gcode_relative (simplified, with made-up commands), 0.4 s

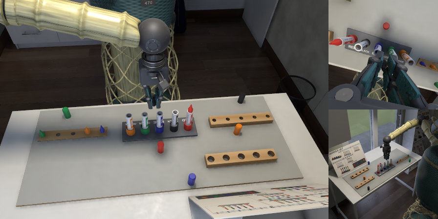R 632 -109 179, 0 0 -100, -20 -98 0, 12. Camera 1170 -267 781, -61 22 -76, 32 95 2

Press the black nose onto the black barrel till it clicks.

G91 G1 X15.1 Y57.7 Z-7.4 A0.0 B0.0 C0.0 S0.4
